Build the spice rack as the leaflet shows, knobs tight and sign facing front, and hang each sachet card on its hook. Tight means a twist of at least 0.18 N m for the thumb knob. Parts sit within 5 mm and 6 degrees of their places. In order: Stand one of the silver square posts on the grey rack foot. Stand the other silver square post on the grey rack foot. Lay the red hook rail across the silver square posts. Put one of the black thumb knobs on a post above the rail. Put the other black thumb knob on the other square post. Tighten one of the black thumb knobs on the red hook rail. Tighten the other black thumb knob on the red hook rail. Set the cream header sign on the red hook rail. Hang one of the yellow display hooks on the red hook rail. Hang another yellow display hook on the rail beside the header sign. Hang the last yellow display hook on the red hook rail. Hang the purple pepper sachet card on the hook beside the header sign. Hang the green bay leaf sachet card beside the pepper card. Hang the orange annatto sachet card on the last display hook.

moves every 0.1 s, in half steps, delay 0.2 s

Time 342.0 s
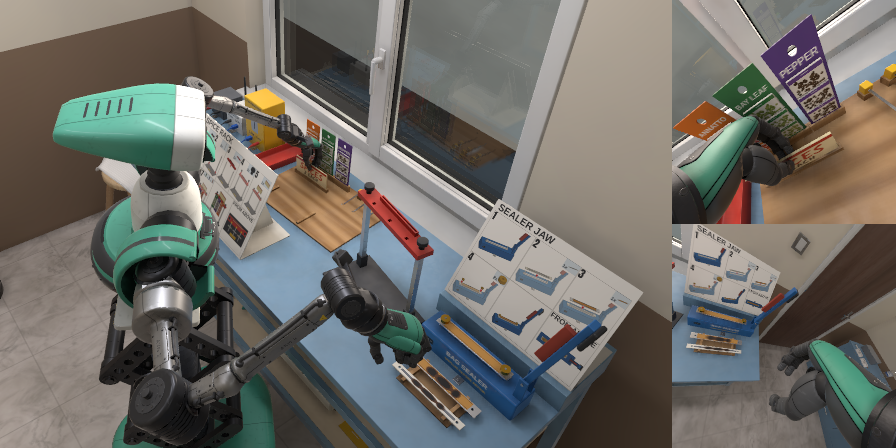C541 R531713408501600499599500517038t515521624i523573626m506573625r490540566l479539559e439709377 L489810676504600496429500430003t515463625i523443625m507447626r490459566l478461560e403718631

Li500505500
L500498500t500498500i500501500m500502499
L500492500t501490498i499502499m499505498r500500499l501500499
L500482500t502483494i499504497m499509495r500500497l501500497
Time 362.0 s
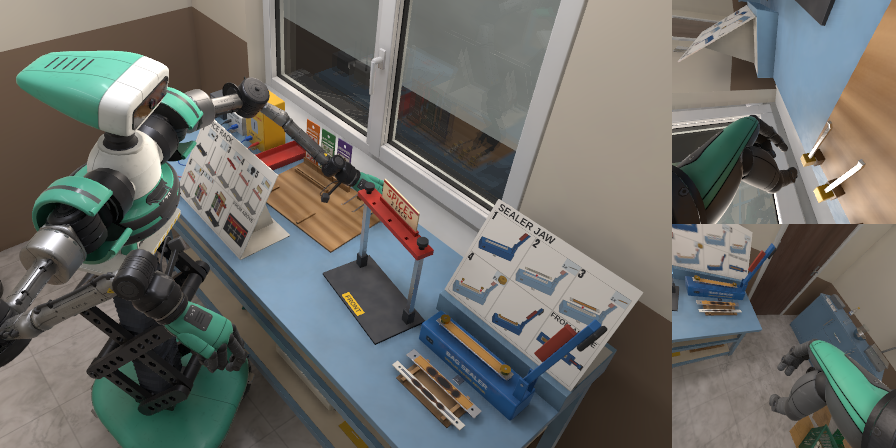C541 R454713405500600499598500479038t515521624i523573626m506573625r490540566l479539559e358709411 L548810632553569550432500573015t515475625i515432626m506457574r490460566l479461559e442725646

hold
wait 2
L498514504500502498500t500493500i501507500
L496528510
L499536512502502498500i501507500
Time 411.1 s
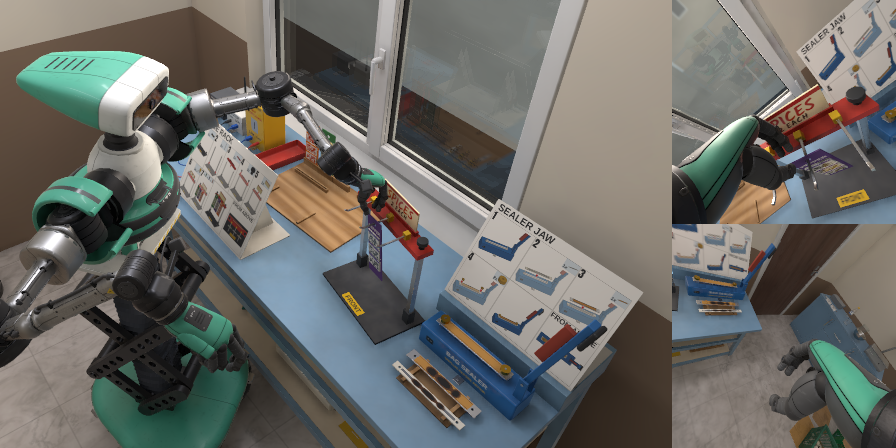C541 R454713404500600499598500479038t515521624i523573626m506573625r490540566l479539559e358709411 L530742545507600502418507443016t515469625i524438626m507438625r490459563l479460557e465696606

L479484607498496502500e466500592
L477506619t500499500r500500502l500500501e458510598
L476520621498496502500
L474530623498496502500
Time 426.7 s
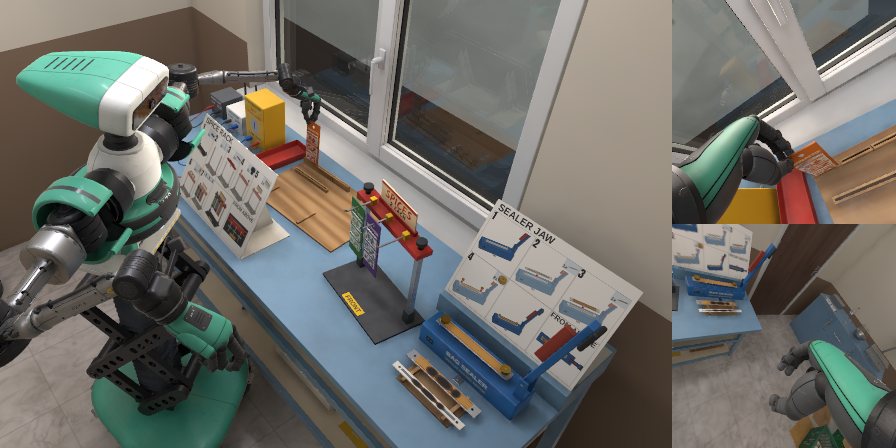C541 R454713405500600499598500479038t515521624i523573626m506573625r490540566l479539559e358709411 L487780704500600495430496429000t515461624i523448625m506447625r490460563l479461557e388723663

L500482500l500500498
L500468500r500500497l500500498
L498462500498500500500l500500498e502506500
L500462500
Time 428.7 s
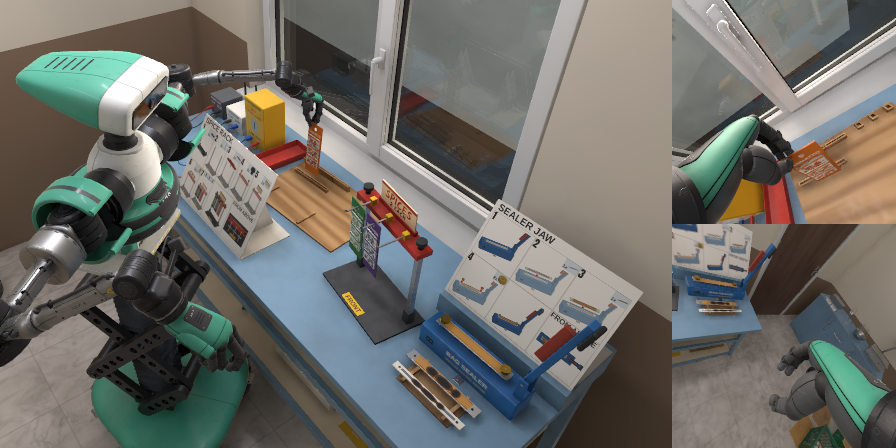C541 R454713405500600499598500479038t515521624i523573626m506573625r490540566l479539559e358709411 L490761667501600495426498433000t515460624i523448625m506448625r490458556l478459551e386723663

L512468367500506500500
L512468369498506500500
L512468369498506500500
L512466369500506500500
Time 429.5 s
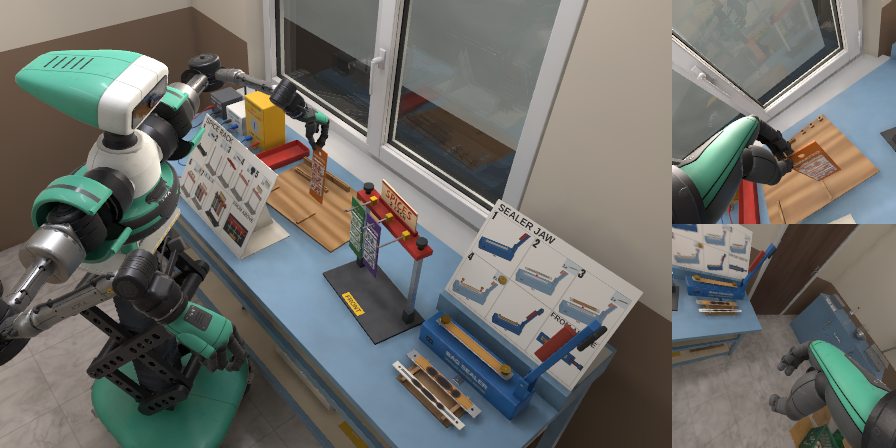C541 R454713405500600499598500479038t515521624i523573626m506573625r490540566l479539559e357708411 L494748614502600496421499439000t515460624i523448625m506448625r490458556l478459551e414713662

L512466369500506498500
L512466369500506498500e603448433
L510468369498506500500
L512468371500506500500
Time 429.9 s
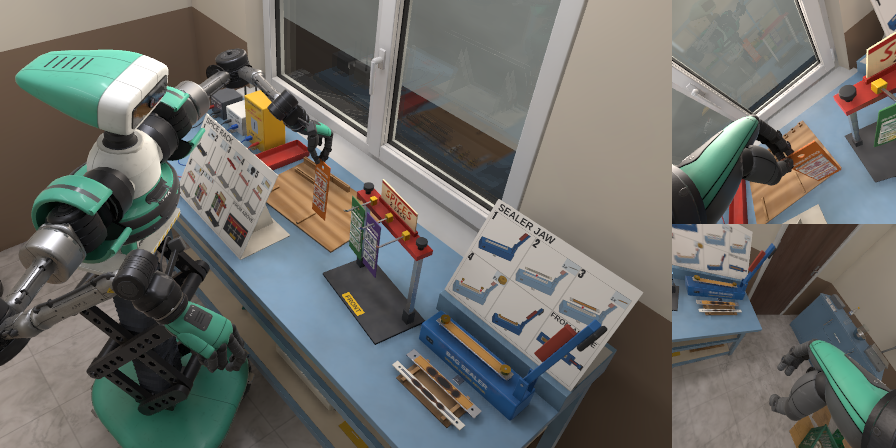C541 R454713405500600499598500479038t515521624i523573626m506573625r490540566l479539559e358708411 L496742587503600496418500442000t515460624i523448625m506448625r490458556l478459551e436704651

L518476373500506498500
L526486379500506498500
L537500386498506498500e560478403
L547512394e552486402
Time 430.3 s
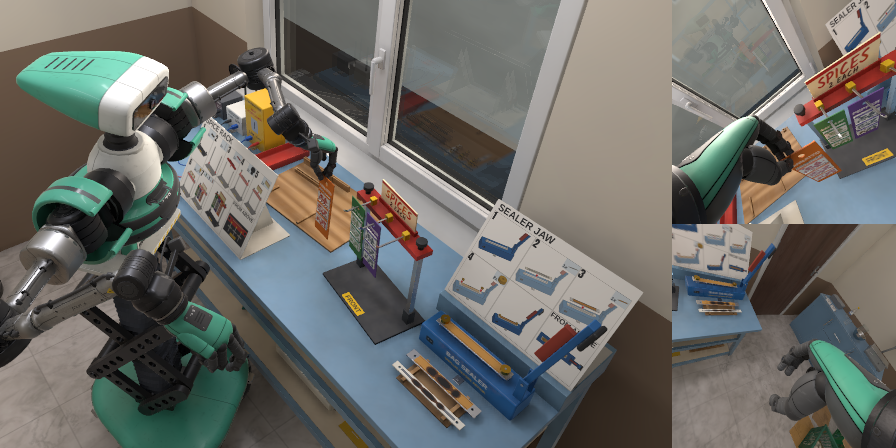C541 R454713404500600499598500479038t515521624i523573626m506573625r490540566l479539559e358709411 L500737562504600497416501445000t515460624i523448625m506448625r490458556l478459551e453695632

L557522399498504498500e544496404
L562526401498506498500e538504402
L562532403500506498500e531508398
L562528403500506498500t500486495i499507497m500507496r500499500l500499500
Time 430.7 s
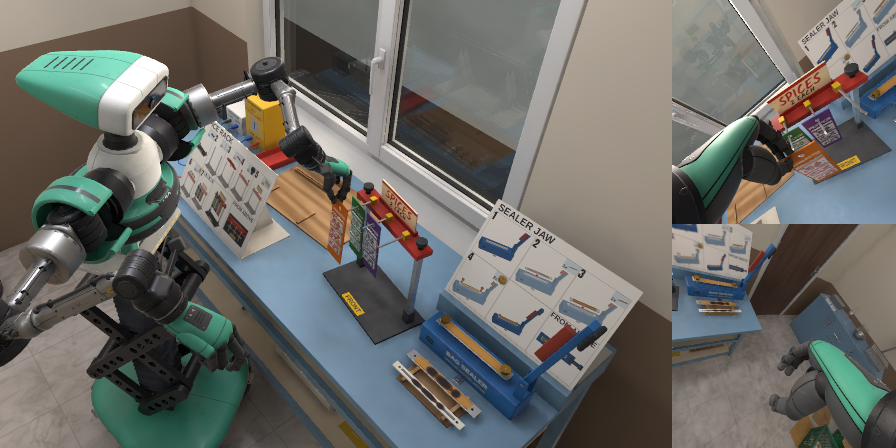C541 R454713405500600499598500479038t515521624i523573626m506573625r490540566l479539559e358709411 L511741540504600496415501448000t515460624i523448625m506448625r490458556l478459551e463694611

L558526411
L551524424498504496500
L538518446498504496500
L524510467
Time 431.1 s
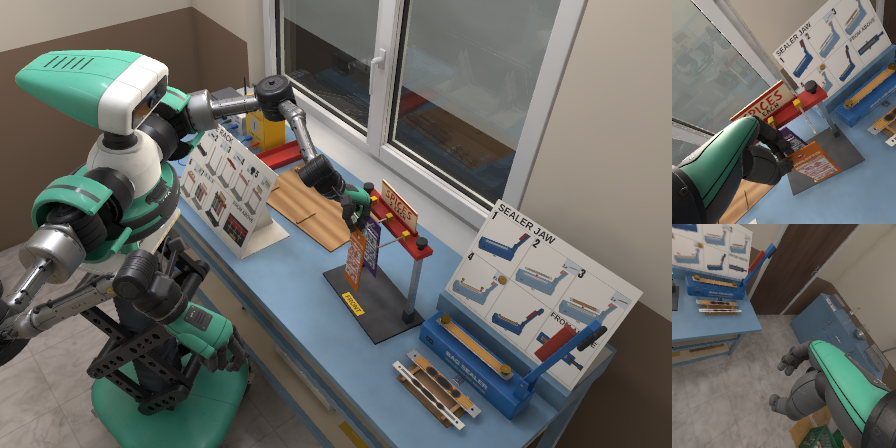C541 R454713404500600499598500479038t515521624i523573626m506573625r490540566l479539559e357708411 L522746522504600496413501450000t515461624i524449625m506448625r490457556l478458551e466697591

L513504487
hold
hold
hold
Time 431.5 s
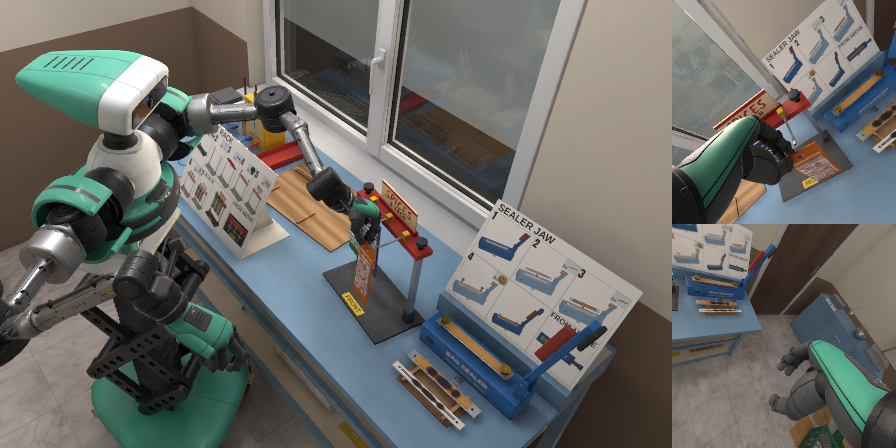C541 R454713404500600499598500479038t515521624i523573626m506573625r490540566l479539559e357708411 L525748517505600496413502451000t515461624i524449625m506448625r490457556l478458551e467698586

hold
L506500506502500498500
L510500510504498496500
L517498513504498496500
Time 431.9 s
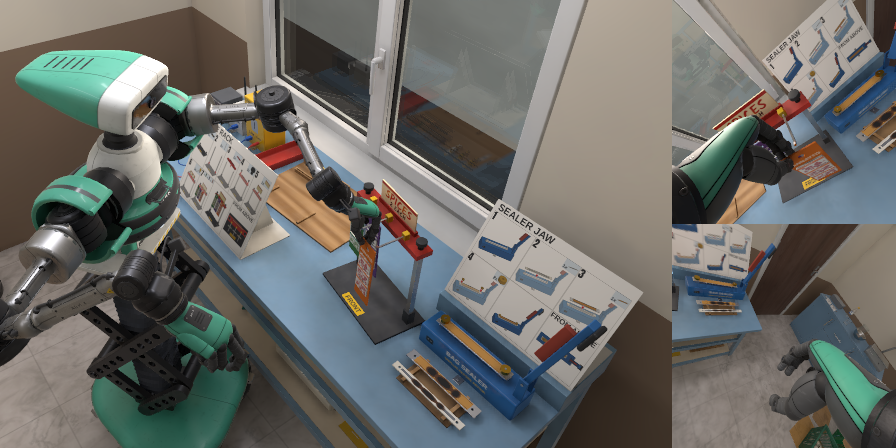C541 R454713404500600499598500479038t515521624i523573626m506573625r490540566l479539559e357708411 L525748517505600496413503451000t515461624i524449625m506448625r490457556l478458551e467698586

L519498515504498496500
L521500515504498496500
L519504513
L519506511
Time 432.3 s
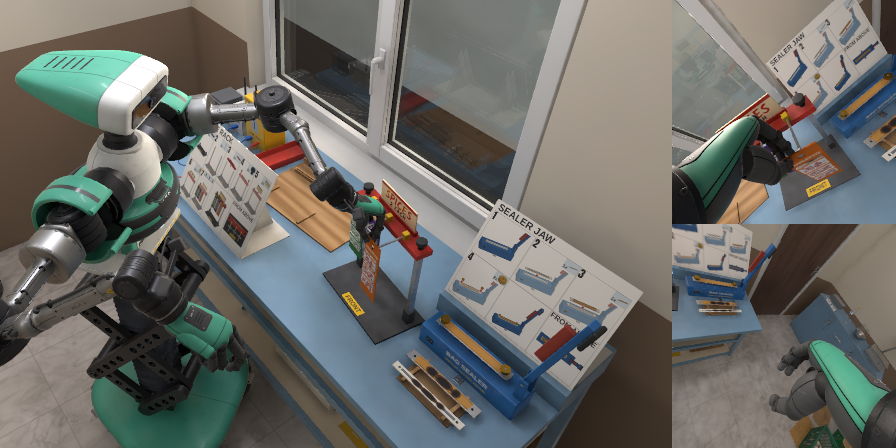C541 R454713405500600499598500479038t515521624i523573626m506573625r490540566l479539559e357708411 L529748520508600499414507450000t515461624i524449625m506448625r490457556l478458551e467698586

L519506511
L521504513t501485494i498506498
L525504515
L527502515
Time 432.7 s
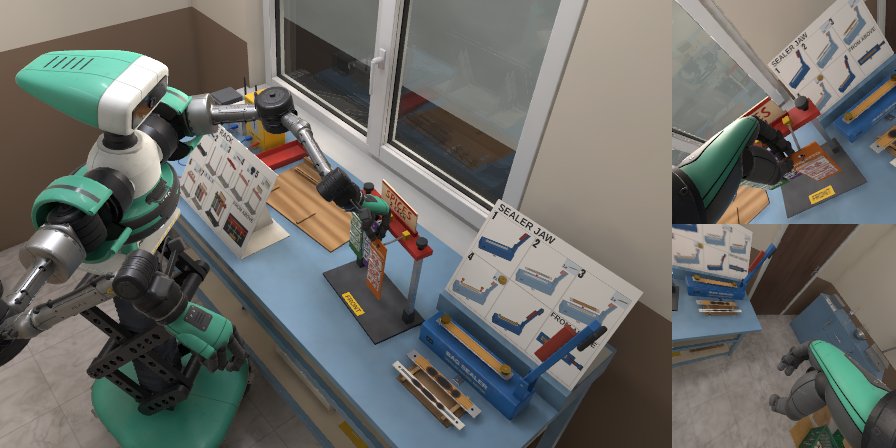C541 R454713404500600499598500479038t515521624i523573626m506573625r490540566l479539559e357708411 L533749522509600499414507450000t515461624i524448625m506448625r490457556l478458551e467699586

L527500515
L523500513
L519500511
L510502508500500498500
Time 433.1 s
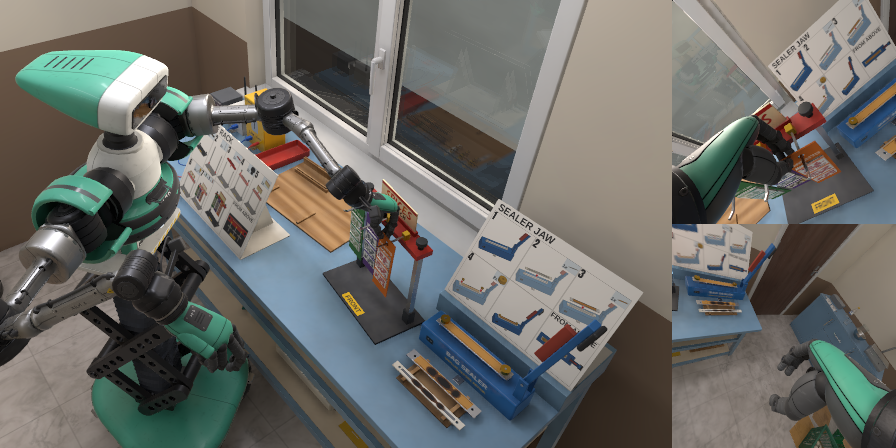C541 R454713404500600499598500479038t515521624i523573626m506573625r490540566l479539559e357708411 L539749525509600500414507450000t515460624i524448625m506448625r490457556l478458551e467700586

L506502504
hold
hold
hold
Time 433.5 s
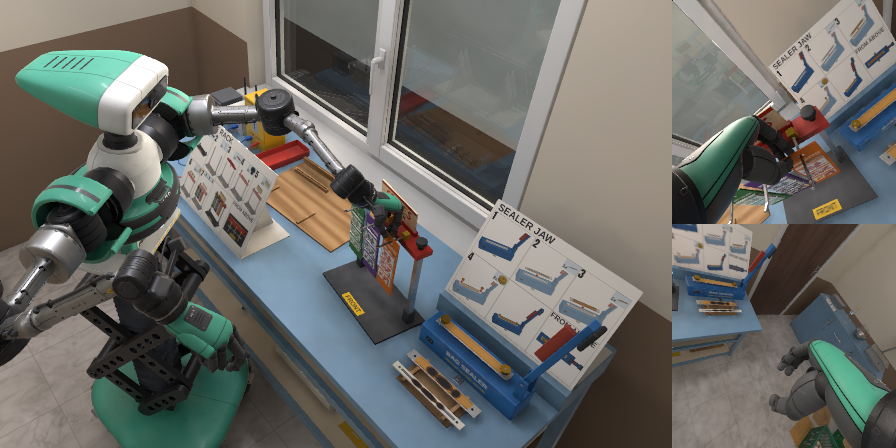C541 R454713405500600499598500479038t515521624i523573626m506573625r490540566l479539559e357708411 L540750526509600500414508450000t515460624i524448625m506448625r490457556l478458551e467701586

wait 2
L498500500
L496500498500500498500e500494500
L496500498500500496500e498494506
L496500498498500496500e500496506
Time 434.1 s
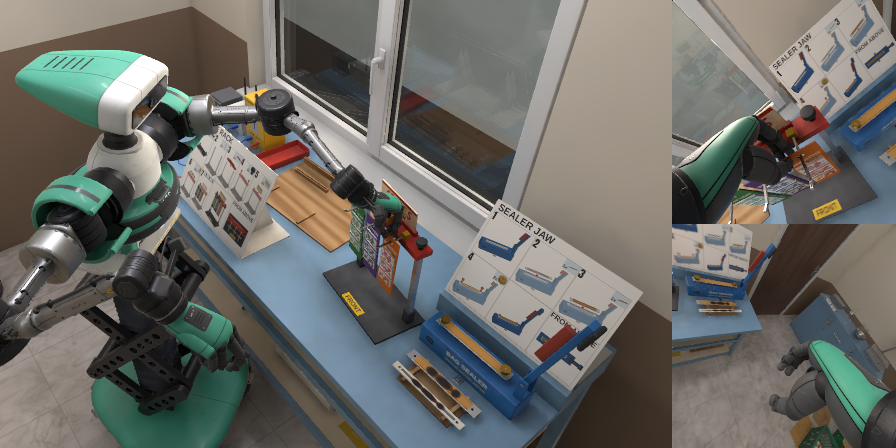C541 R454713405500600499598500479038t515521624i523573626m506573625r490540566l479539559e358708411 L540750526510600499414508450000t515460624i524448625m506448625r490457556l478458551e467701586

L498500500
hold
hold
hold
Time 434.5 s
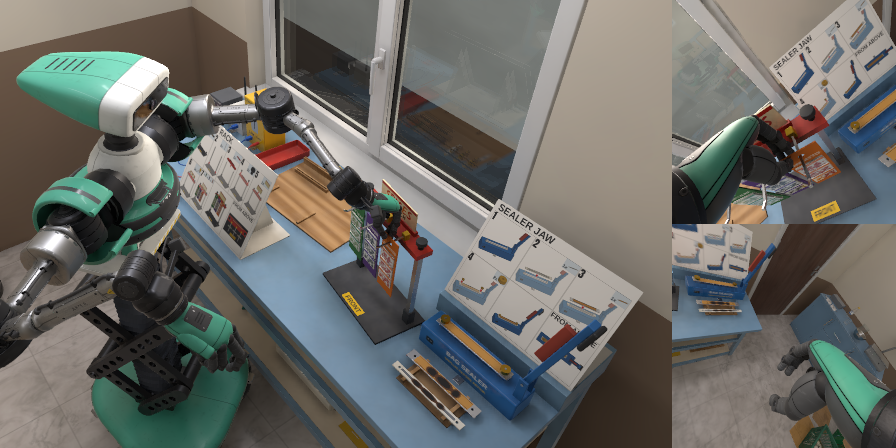C541 R454713405500600499598500479038t515521624i523573626m506573625r490540566l479539559e358709411 L540750526512599499414509450000t515460624i524448625m506448625r490457556l478458551e467700587

L500498500t501489497i499505498m499505498
L500496500t500496499i500502499m500502499
Lt500501500i500499500m500499500
L500496500i500498500
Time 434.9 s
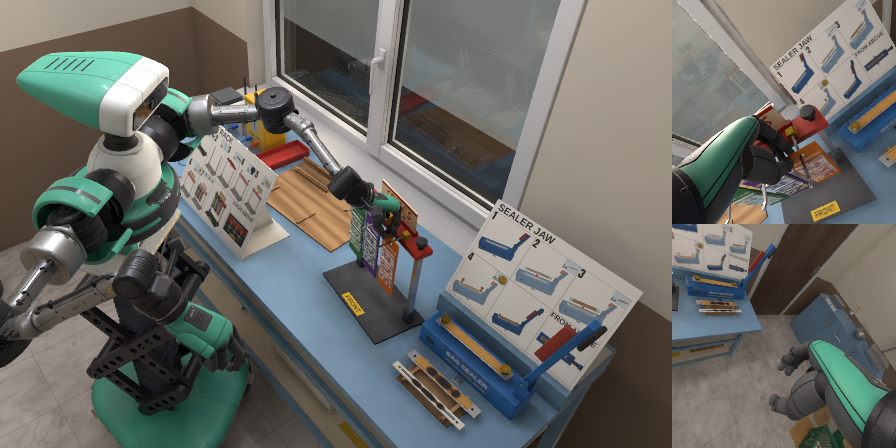C541 R454713404500600499598500479038t515521624i523573626m506573625r490540566l479539559e358709411 L540750526512599499414509450000t515461624i524448625m506447625r490457556l478458551e467700587

L500496500t500502500i500498500m500498500
L498494500t500502500i500497500m500497500
L498490500t500506500i500493500m500493500r500501501l500501501
L498484502i500492500m500493500r500501504l500500503
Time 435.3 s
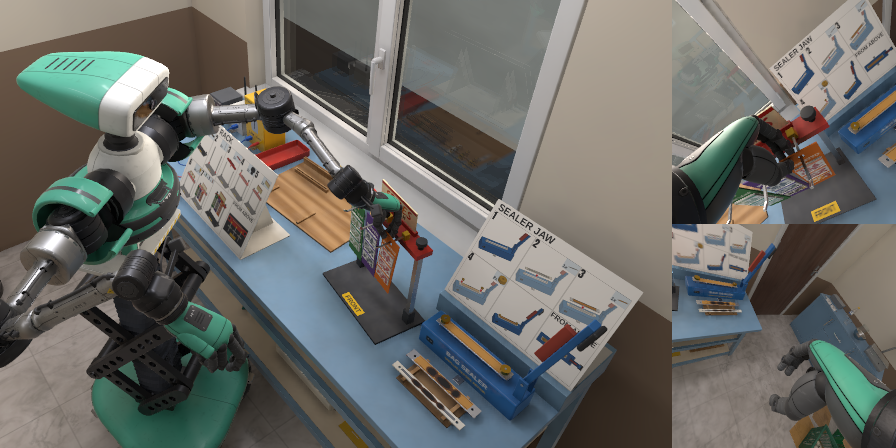C541 R454713405500600499598500479038t515521624i523573626m506573625r490540566l479539559e358709411 L540749526512599499414509450003t515463624i524445625m506445625r490457556l478458551e467700587

L498472508500502500500t500504500l500501504
L495462516502504500500r500501507l501502506
L486456537502510500500l501502503
L475454561500514502500r500501505
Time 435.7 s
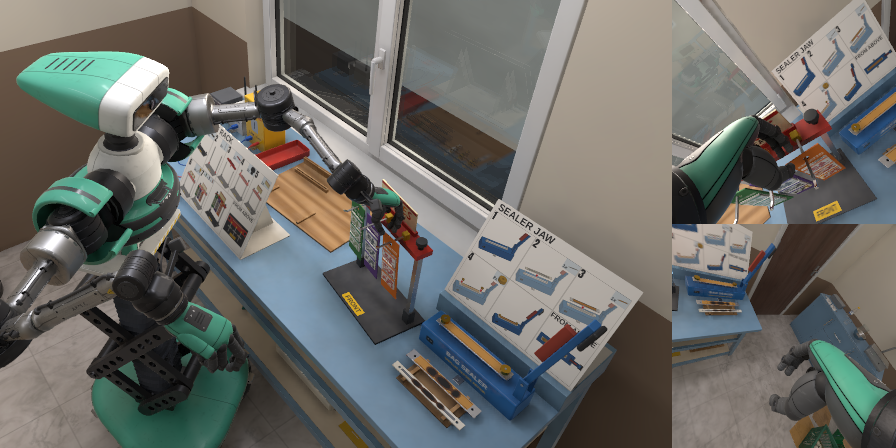C541 R454713404500600499598500479038t515521624i523573626m506573625r490540566l479539559e358709411 L539744527512599499413510451015t515468624i524438625m506438625r490459561l478459555e467698589

L466454590500520504500r500500502l500500502e479472613
L459456608500526506500r500500502
L453458618502528506500r500500501
L451460618502528506500
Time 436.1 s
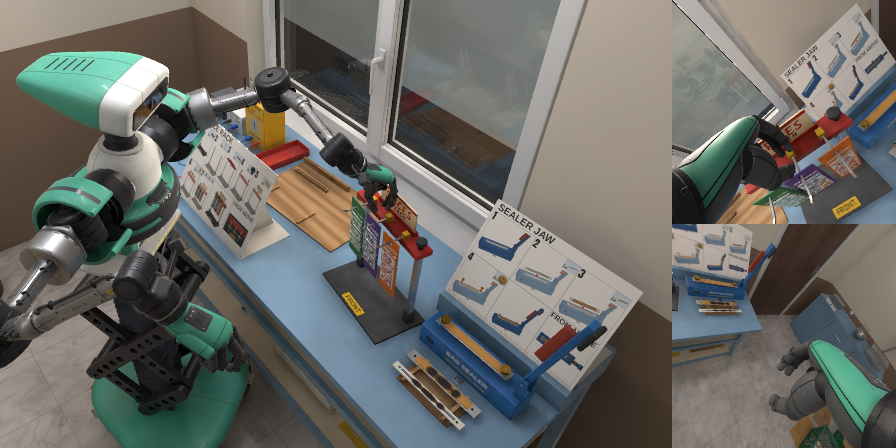C541 R454713404500600499598500479038t515521624i523573626m506573625r490540566l479539559e358709411 L533735543510600498407508463016t515468624i524437625m506438625r490459565l478460558e463693610

L451462618502528506500l501501501
L455462620502528506500
L458464622502530506500e421520602
L462466624502530506500e414522592
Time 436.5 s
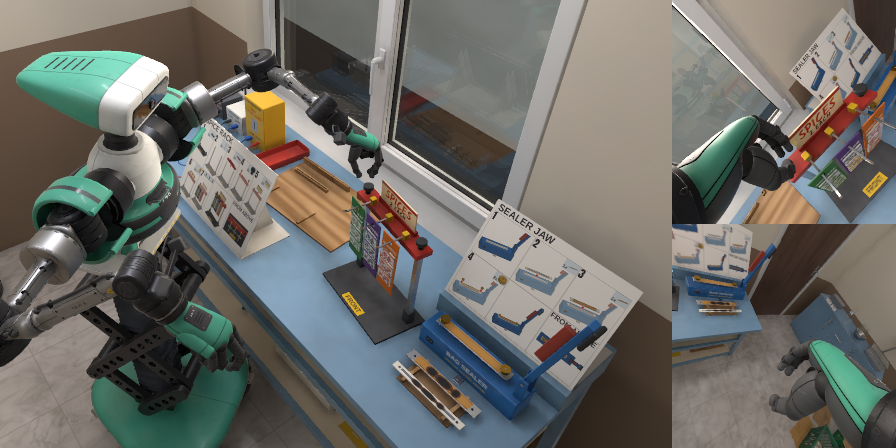C541 R454713404500600499598500479038t515521624i523573626m506573625r490540566l479539559e358709411 L523727567506600498402506482016t515468624i524437625m506438625r490460566l479461560e450695636

L464468626502528506500
L466470626502528506500
L468468626502528504500
L468470624502528504500
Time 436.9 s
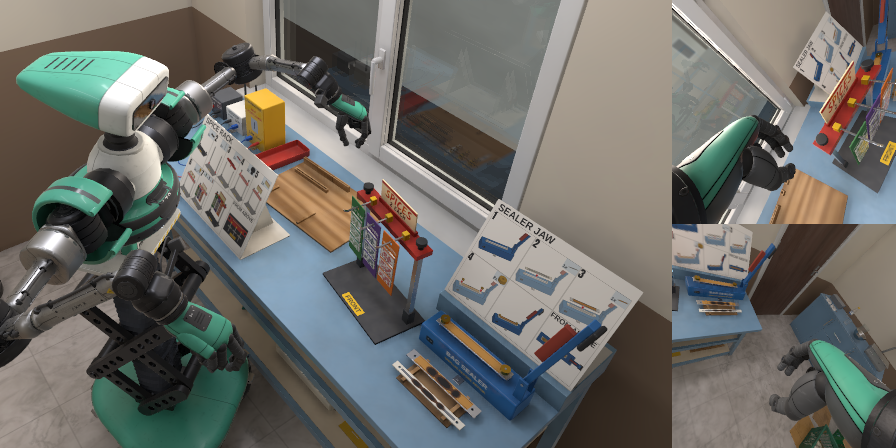C541 R454713405500600499598500479038t515521624i523573626m506573625r490540566l479539559e358709411 L516721592503600499400503502016t515468624i524437625m506438625r490460566l479461560e434701652

L469472614502526504500
L474476597502522502500
L481482571502516502500
L488488545502510502500
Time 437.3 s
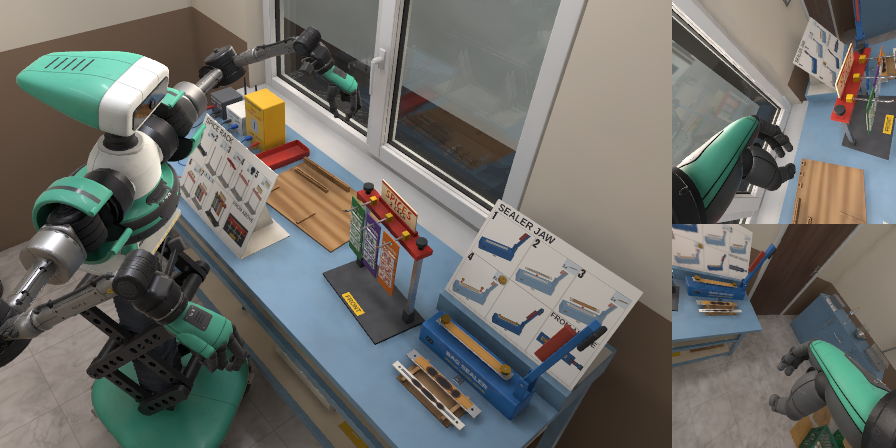C541 R454713405500600499598500479038t515521624i523573626m506573625r490540566l479539559e358709411 L510715616501600499402501520016t515468624i524437625m506438625r490460566l479461560e422707659

L495494520502506502500
L498498506
hold
L500500500
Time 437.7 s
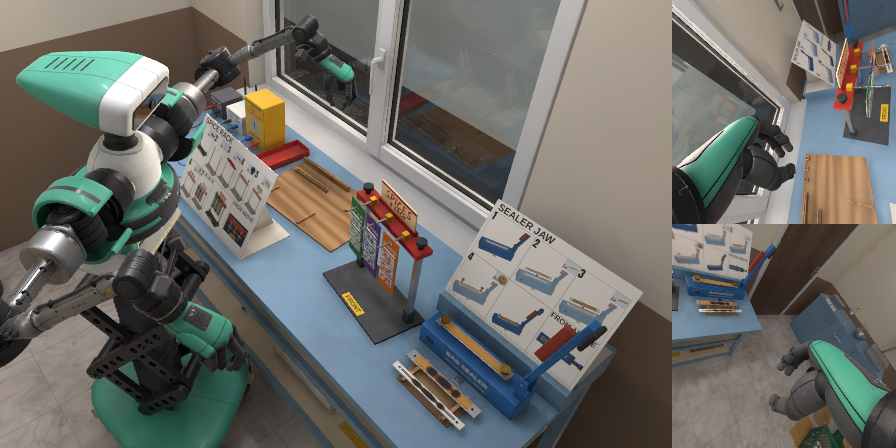C541 R454713404500600499598500479038t515521624i523573626m506573625r490540566l479539559e358709411 L508714622500600501403499525016t515468624i524437625m506438625r490460566l479461560e420708660

Lt500503500i499497500m500496500
L506504490500496500500t500509500i499492500m500491500
L511512477500490500500t500512500i500489500m500488500
L520522457500480500500i500491500
L527532439500472500500
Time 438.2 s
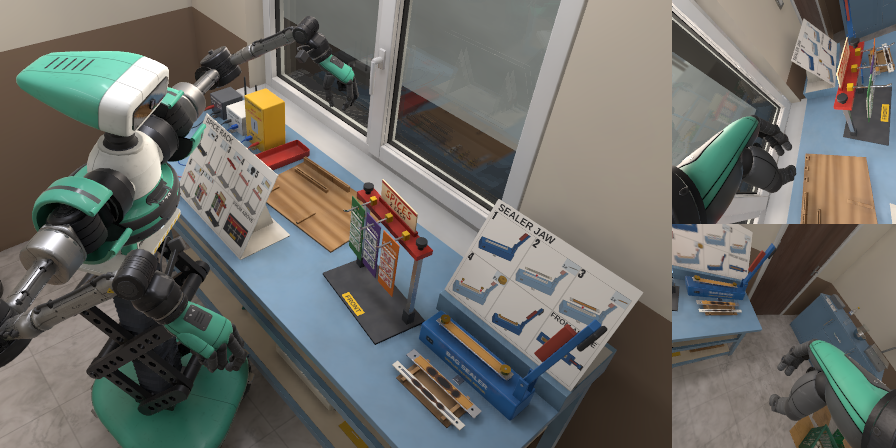C541 R454713405500600499598500479038t515521624i523573626m506573625r490540566l479539559e358709411 L509715620500600501402499522030t515476624i523431625m506430625r490460566l479461560e421708659

L538542418500466500500
L544548406500460500500e559472467
L546552402500458500500e572466455
L546550402500456500500e578468444
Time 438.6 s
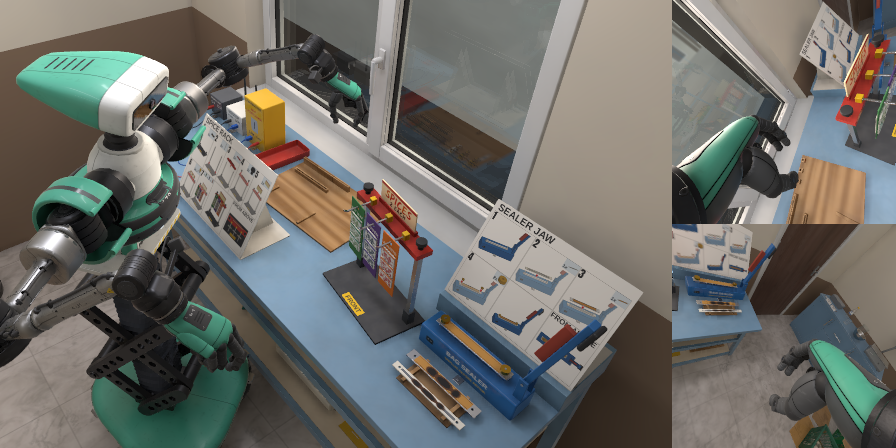C541 R454713405500600499598500479038t515521624i523573626m506573625r490540566l479539559e358709411 L516723605499600500400499499040t515481624i524426625m506426625r490460566l479461560e430704655

L544552402500456500500e583474432
L544550402500458498500e582474420
L540544412500462498500e574482418
L535538424500468498500
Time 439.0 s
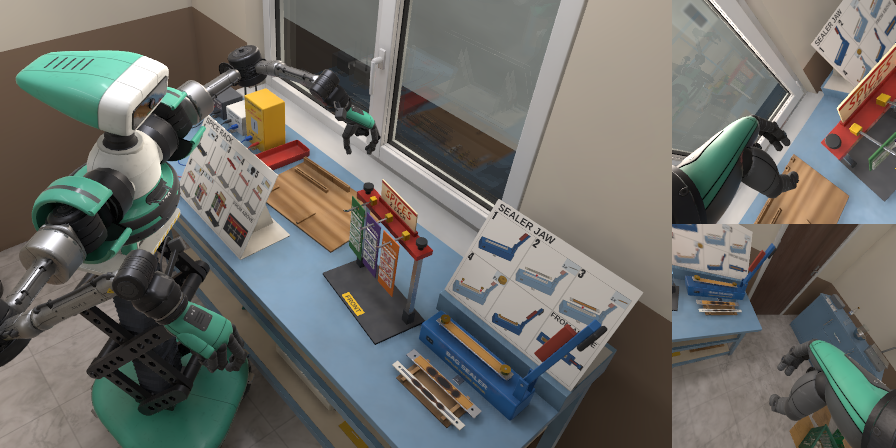C541 R454713405500600499598500479038t515521624i523573626m506573625r490540566l479539559e358709411 L525733585499600500405499470040t515481624i524426625m506426625r490460566l479461560e446698641

L524526447500476500500
L513518467500484500500
L505506486
hold
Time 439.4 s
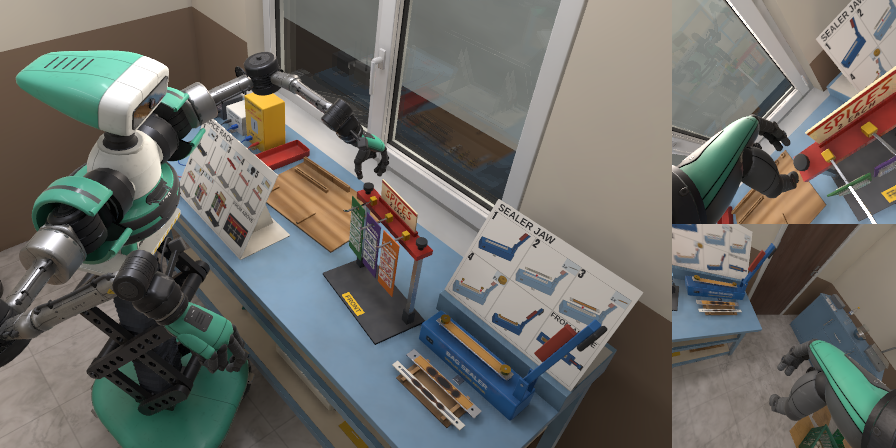C541 R454713404500600499598500479038t515521624i523573626m506573625r490540566l479539559e358709411 L530740573499600500412499453040t515481624i524426625m506426625r490460566l479461560e456697629

hold
hold
L500500500
hold
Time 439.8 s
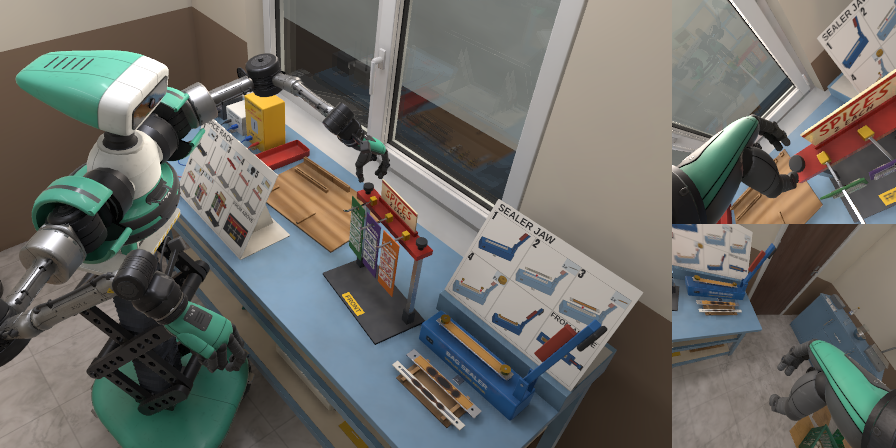C541 R454713404500600499598500479038t515521624i523573626m506573625r490540566l479539559e358709411 L531740572500600500412500452040t515481624i524426625m506426625r490460566l479461560e456697628

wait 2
L500508502
L500516504
L500528506502498498500
L502534506
L502532504
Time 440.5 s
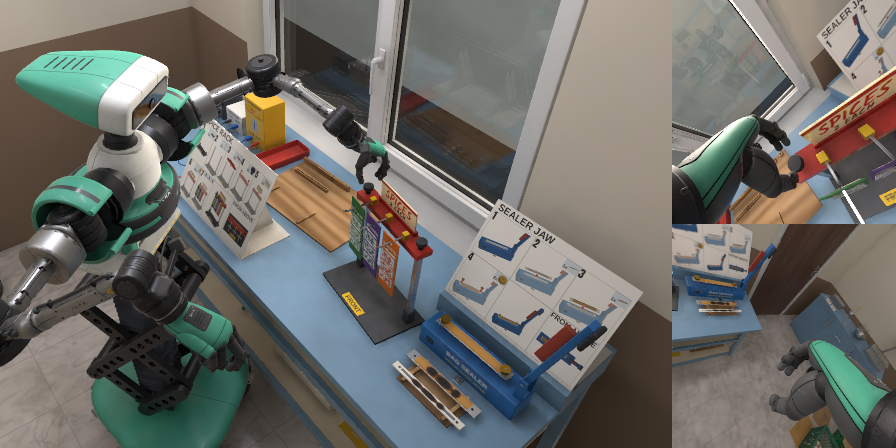C541 R454713405500600499598500479038t515521624i523573626m506573625r490540566l479539559e358709411 L531743573500600500412500452040t515481624i524426625m506426625r490460566l479461560e456698629

L504524504
L504514504
L506506504
L508500504
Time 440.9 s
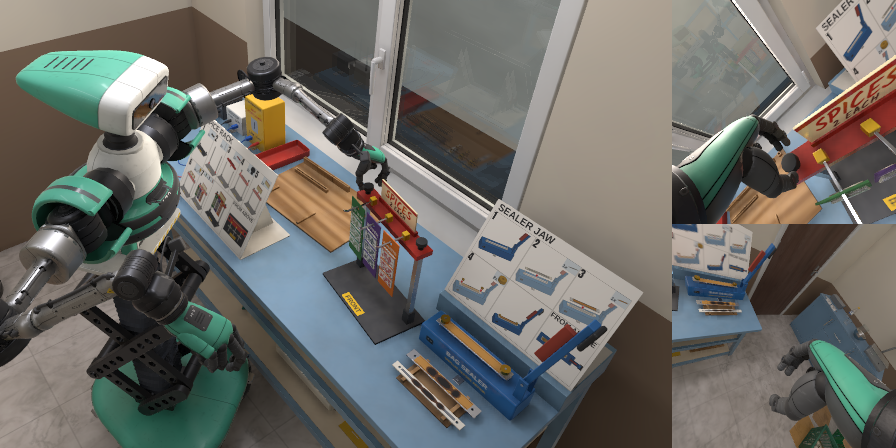C541 R454713405500600499598500479038t515521624i523573626m506573625r490540566l479539559e358709411 L532748574500600501412501452040t515481624i524426625m506426625r490460566l479461560e456700629

L508500504
L506500504
L504500504
hold
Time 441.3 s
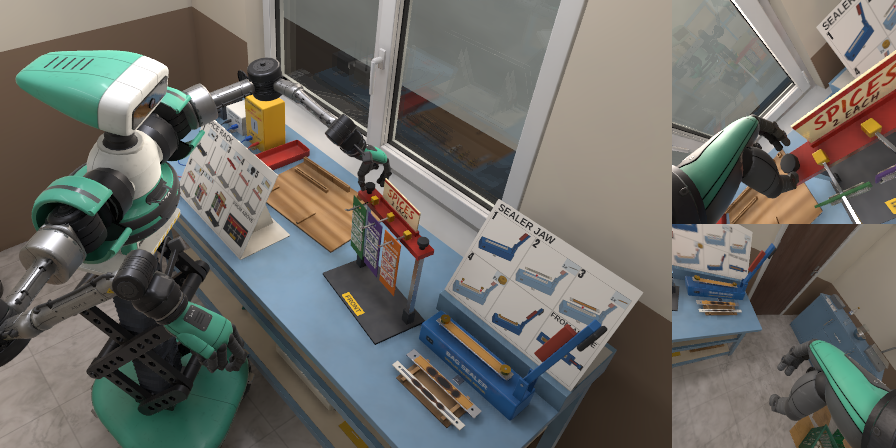C541 R454713405500600499598500479038t515521624i523573626m506573625r490540566l479539559e358709411 L533748574500600501412501452041t515482624i524426625m506426625r490460566l479461560e456700629

Lt501498500
hold
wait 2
L502500500t500497500
hold
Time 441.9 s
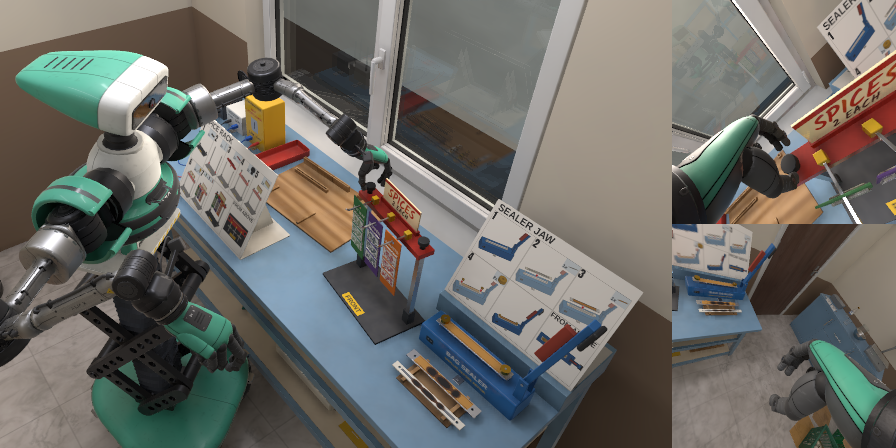C541 R454713404500600499598500479038t515521624i523573626m506573625r490540566l479539559e358709411 L533748575500600501412501452041t515482624i524426625m506426625r490460566l479461560e456700629

L502500502
L502500502t501497500
hold
hold
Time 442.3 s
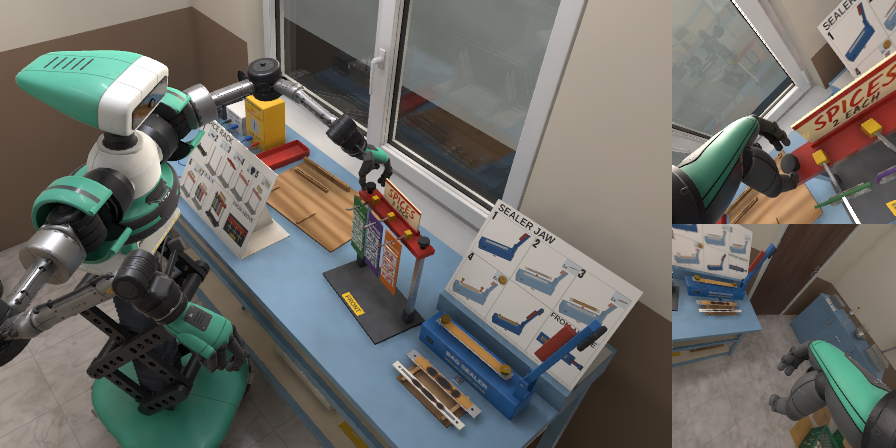C541 R454713404500600499598500479038t515521624i523573626m506573625r490540566l479539559e358709411 L533748575500600501412501452041t515482624i524426625m506426625r490460566l479461560e456700629

L498500500
L496500498t501496500
L496500498
L496500496
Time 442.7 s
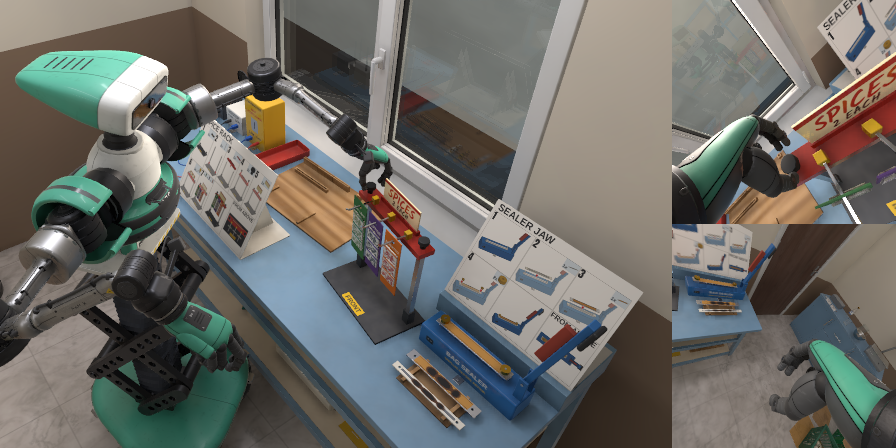C541 R454713404500600499598500479038t515521624i523573626m506573625r490540566l479539559e358709411 L533748575500600501412501452040t515481625i524426625m506426625r490460566l479461560e456701629

L496500496
L496500496
L496500498t500499500
L496500498t500500499
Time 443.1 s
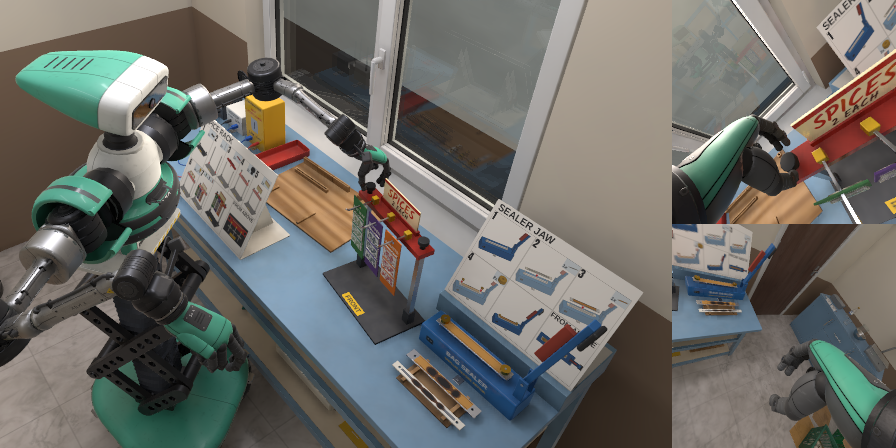C541 R454713405500600499598500479038t515521624i523573626m506573625r490540566l479539559e358709411 L532748574501600501413501452038t515479625i524426625m506426625r490460566l479461560e456701629

Lt500501500
hold
Lt500501500
Lt500501500
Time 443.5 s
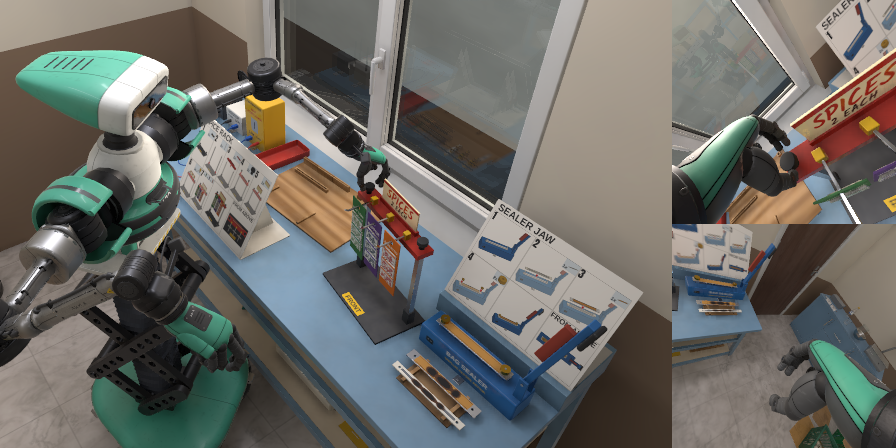C541 R454713405500600499598500479038t515521624i523573626m506573625r490540566l479539559e358709411 L532749574501600501412501452039t515479624i524426625m506426625r490460566l479461560e456701629

L500498500
L500492500
L498486500
L496474502e496484500
L494462508500504500500
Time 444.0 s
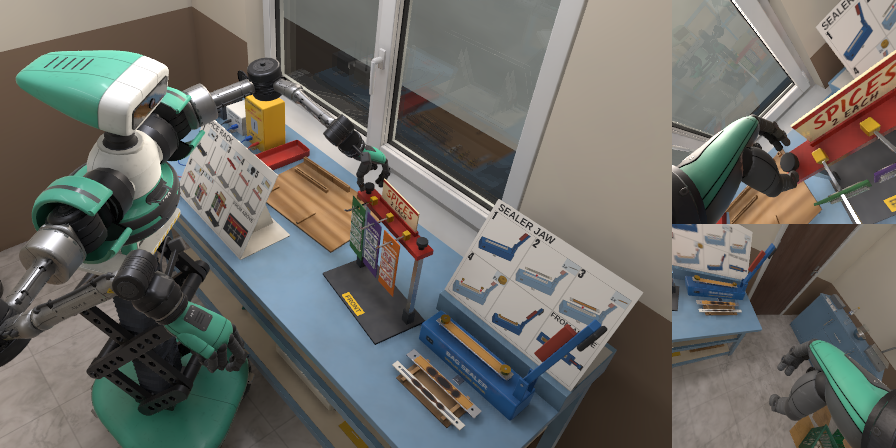C541 R454713405500600499598500479038t515521624i523573626m506573625r490540566l479539559e358709411 L532748574500600501412501452040t515480624i524426625m506426625r490460566l479461560e456700629

L485452527500512500500
L476446547500520500500
L463442572500532500500
L456442590498540502500
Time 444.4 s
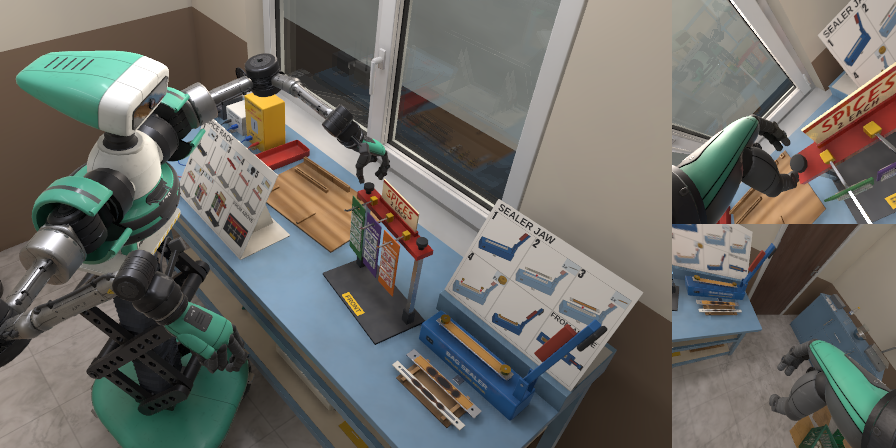C541 R454713404500600499598500479038t515521624i523573626m506573625r490540566l479539559e358709411 L530740577501600501410501456040t515480624i524426625m506426625r490460566l479461560e452698635

L451442602498544502500
L449442604500546502500
L449442604500548500500
L451442602500548500500
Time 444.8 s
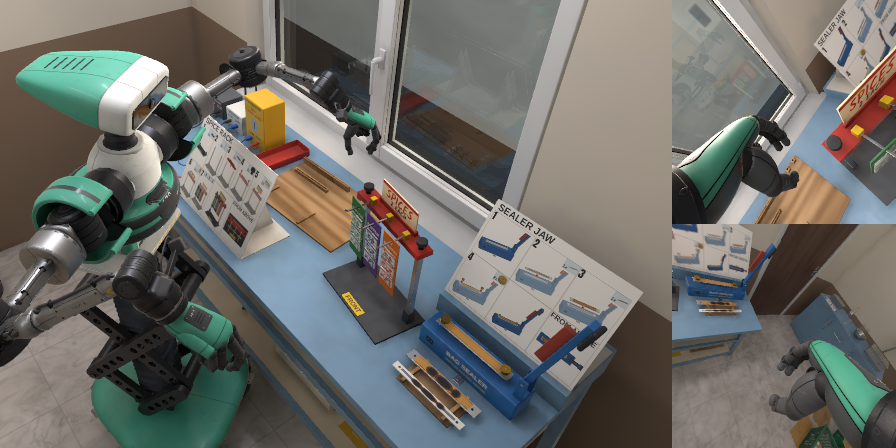C541 R454713405500600499598500479038t515521624i523573626m506573625r490540566l479539559e358709411 L521728595500600500402500483040t515480624i524426625m506426625r490460566l479461560e435702651

L454448594500544502500
L462454580500538502500
L473468557500526502500
L484480537500516500500
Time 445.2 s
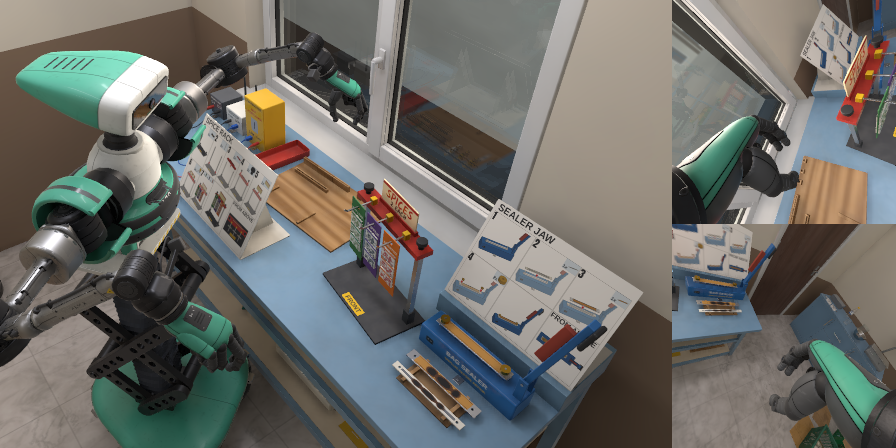C541 R454713405500600499598500479038t515521624i523573626m506573625r490540566l479539559e358709411 L511717615500600500401500514040t515480624i524426625m506426625r490460566l479461560e422707659

L493490518500508500500
L496496506
hold
hold
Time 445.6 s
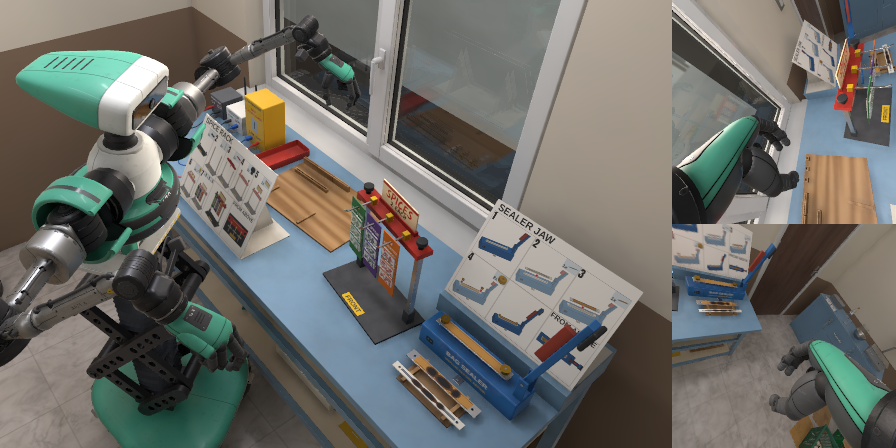C541 R454713405500600499598500479038t515521624i523573626m506573625r490540566l479539559e358709411 L508713622500600500403500525040t515480624i524426625m506426625r490460566l479461560e420708660

hold
hold
hold
hold
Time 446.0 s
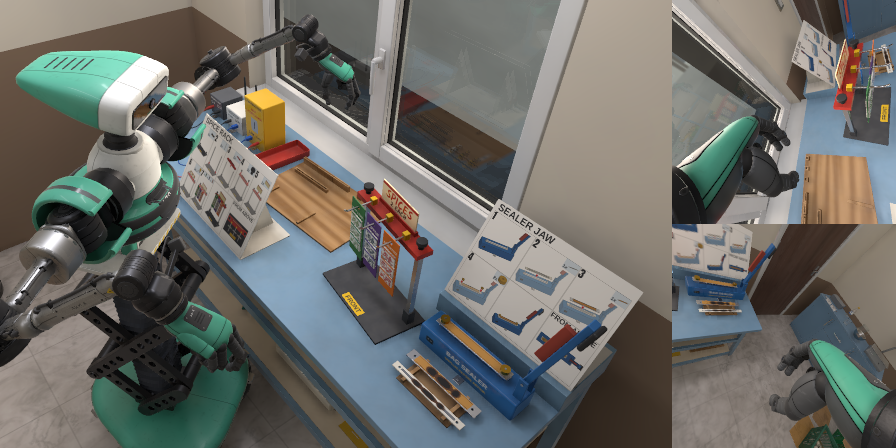C541 R454713405500600499598500479038t515521624i523573626m506573625r490540566l479539559e358709411 L508713622500600500403500524040t515480624i524426625m506426625r490460566l479461560e420708660

hold
hold
hold
